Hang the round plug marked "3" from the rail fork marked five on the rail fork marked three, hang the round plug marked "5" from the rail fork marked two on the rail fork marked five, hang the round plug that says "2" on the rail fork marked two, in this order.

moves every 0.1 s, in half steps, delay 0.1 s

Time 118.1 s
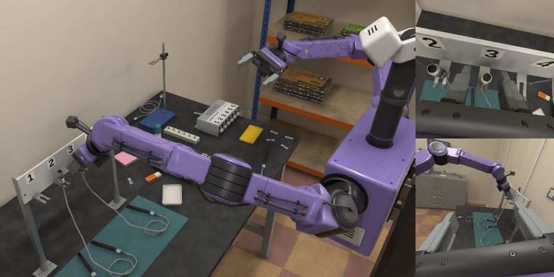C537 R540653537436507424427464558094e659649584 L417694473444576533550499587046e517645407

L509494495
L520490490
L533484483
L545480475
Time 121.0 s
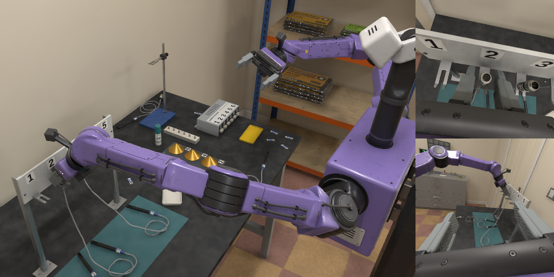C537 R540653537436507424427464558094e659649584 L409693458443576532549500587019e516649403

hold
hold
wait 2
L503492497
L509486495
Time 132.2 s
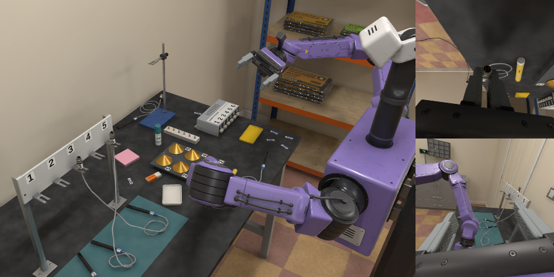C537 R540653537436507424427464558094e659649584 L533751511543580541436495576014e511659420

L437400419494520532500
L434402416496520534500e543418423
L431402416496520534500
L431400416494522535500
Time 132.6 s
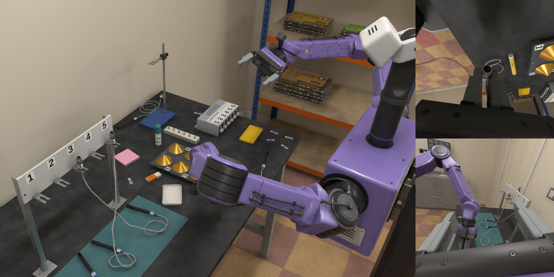C537 R540653537436507424427464558094e659649584 L522735498531588536446485583014e517645406

L433400418493522534500
L433398418493522534500
L431398416493520534500
L431398416494520535500
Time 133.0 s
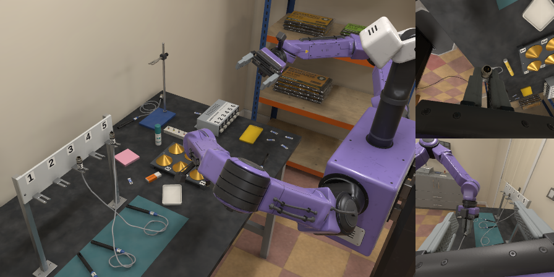C537 R540653537436507424427464558094e659649584 L511718485517594531460478589014e526638392

L431398416494520535500e544498424
L431398416493520534500e532524422
L431398416493520534500e520544424
L430398418493520534500e511556433
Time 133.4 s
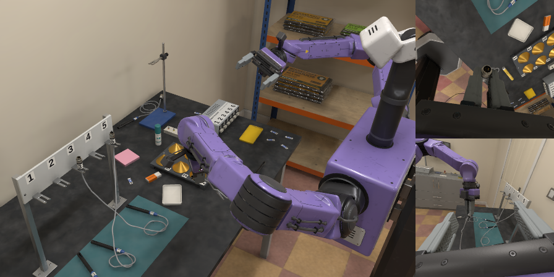C537 R540653537436507424427464558094e659649584 L500701471502596528476474593014e532640379

L430398418494520535500e507558442
L430396418494520535500e503556453
L430396418494520535500e502552463
L430396418494520535500e500546473
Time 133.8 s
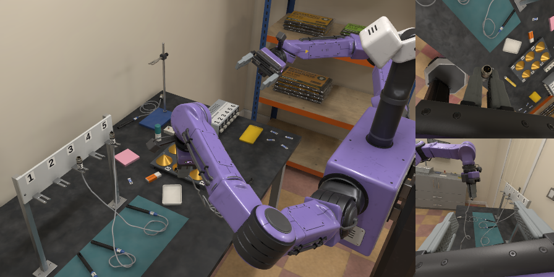C537 R540653537436507424427464558094e659648584 L489684458486595526492472596014e533650370

L430396418494518535500e499538482
L429396419494518535500e498534486
L426398419493520536500e496526493
L423406422494522538500e493524495
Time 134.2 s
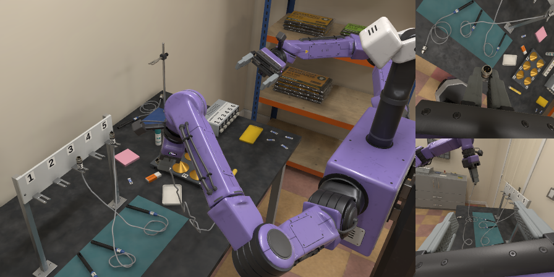C537 R540653537436507424427464558094e659649584 L477667445470592527508475596014e533656367

L418422431493522539500e494520497
L415444442494522541500e492526497
L407474461494522541500e490530498
L401506474495522539500e489540497
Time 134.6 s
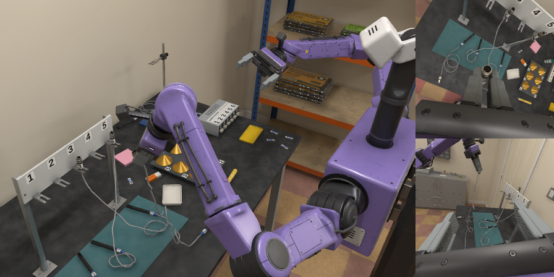C537 R540653537436507424427464558094e659649584 L464657435454584529526481595014e531660367

L398542496496520537500
L399572511496518534500
L405594527496516531500
L413606536497516527500
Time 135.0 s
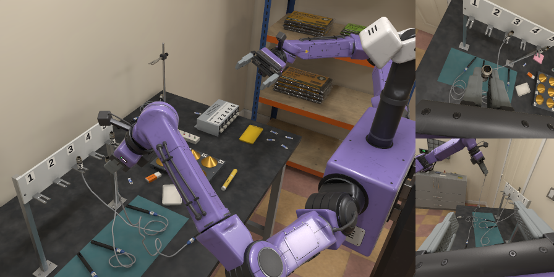C537 R540653537436507424427464558094e659649584 L447666436442575532539490592014e530666366

L419610542499514525500
L422610545498514524500
L423596543499512523500
L426576543499510517500
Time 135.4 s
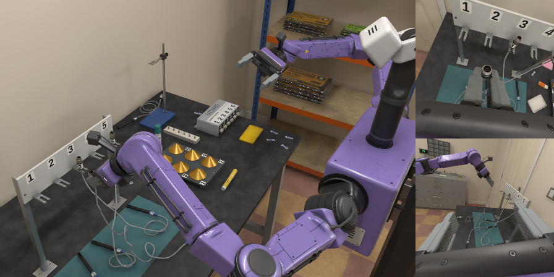C537 R540653537436507424427464558094e659649584 L434683443436568536547497588014e528669367

L429550541500508511500
L433532540
L445518532
L458508525
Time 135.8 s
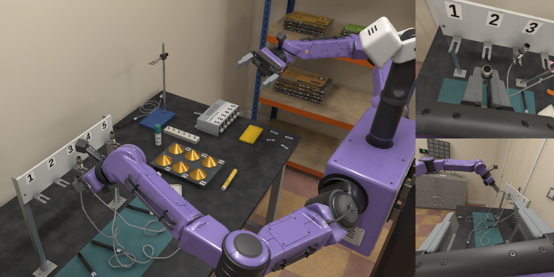C537 R540653537436507424427464558094e659649584 L423690449434565538550500587014e523665375

L475504514
L490500507501500501500
hold
L500498500
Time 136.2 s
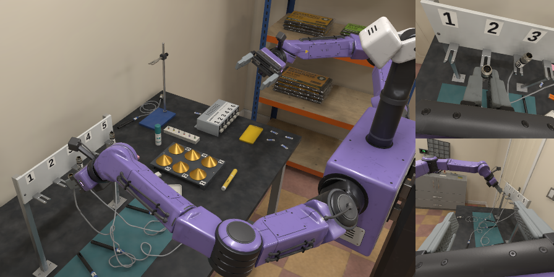C537 R540653537436507424427464558094e659649584 L420691451434564538550500587014e521664377

hold
hold
hold
hold
hold
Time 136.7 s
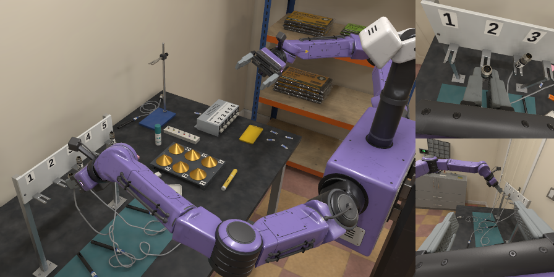C537 R540653537436507424427464558094e659649584 L420691451434564538550500587014e521664377

hold
L494500505
L487502509
L478502515
L474504516
L470502517
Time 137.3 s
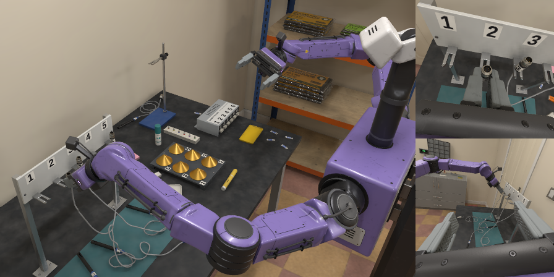C537 R540653537436507424427464558094e659649584 L417691453434564538550499587014e519663381

L470500517
L470502517
L472504514
L481510512
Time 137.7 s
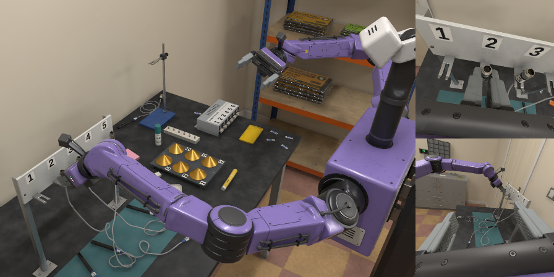C537 R540653537436507424427464558094e659649584 L412692456434564538550499587014e517662386

L490510507
L496510501
hold
hold
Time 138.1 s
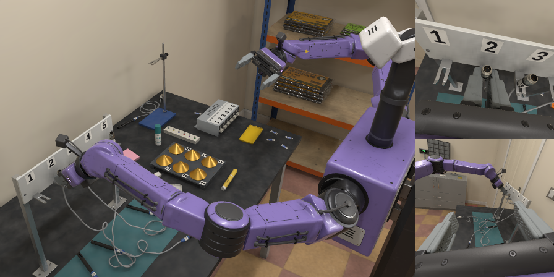C537 R540653537436507424427464558094e659649584 L410693457433564539550500587014e516662388

hold
hold
L500504500499500499532
hold
hold
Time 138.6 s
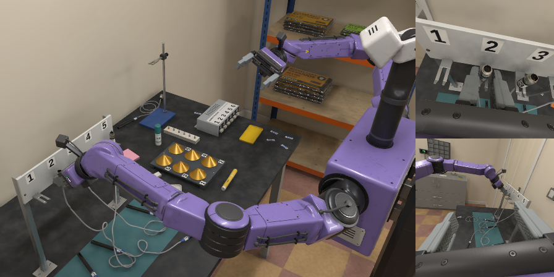C537 R540653537436507424427464558094e659649584 L410693457434564538550500587047e516662388

hold
L506496497
L513492493
L528484483
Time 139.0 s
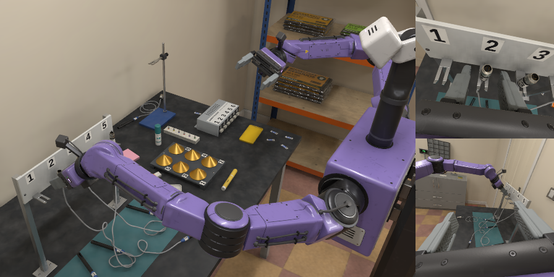C537 R540653537436507424427464558094e659649584 L411693456434564538550500587046e516662387

L548474472
L565464462
L580458454
L584454453
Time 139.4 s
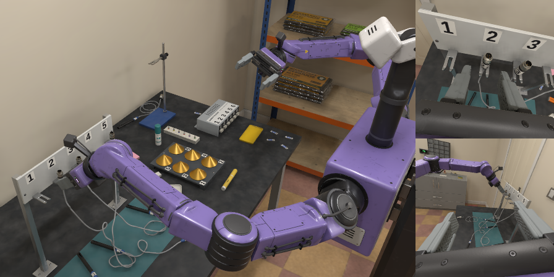C537 R540653537436507424427464558094e659649584 L420688451433564538550500587046e521663377

L583458454500500500500
L570464461
L552474471
L532484482
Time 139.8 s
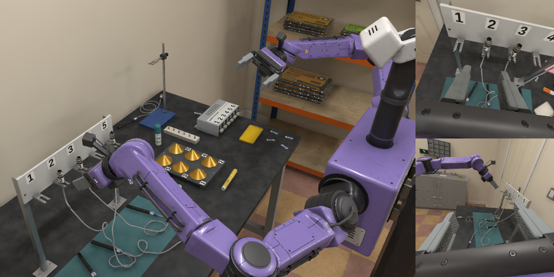C537 R540653537436507424427464558094e659649584 L432682444433564538550500587046e528668368

L516492491
hold
hold
hold
